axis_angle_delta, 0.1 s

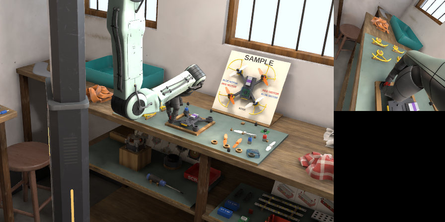R 344 304 59, 0 5 -100, -18 98 5, 2, tips 19 41 148, 22 69 150, 8 55 75, -14 52 67. Base. Camera -202 -1378 838, 27 88 -40, 96 -27 6

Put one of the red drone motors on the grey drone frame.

position: 0.0 0.0 0.0; gripper: 0.1; thumb: 0.1 0.2 -0.1; index: 0.0 -0.2 0.0; middle: 0.0 0.0 0.0; ring: 0.0 0.0 0.0
base: 0.0 0.0 0.0
